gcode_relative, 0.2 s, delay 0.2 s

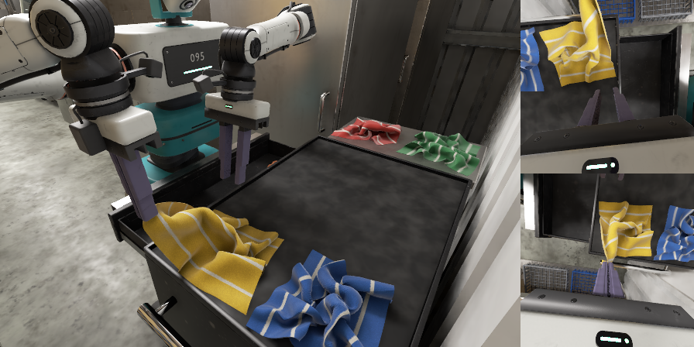R 423 -370 1097, 5 7 -100, 100 0 5, 2. L 406 -155 1048, 2 -17 -99, -100 -7 -1, 30. Base. Camera 780 -538 1382, -52 67 -53, 79 61 0

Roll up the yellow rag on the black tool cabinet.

T1 G91 G1 X0.0 Y0.0 Z0.0 A0.0 B0.0 C0.0 S0.0
T2 G91 G1 X-1.5 Y-17.2 Z-19.9 A-0.2 B-0.2 C0.0 S29.6
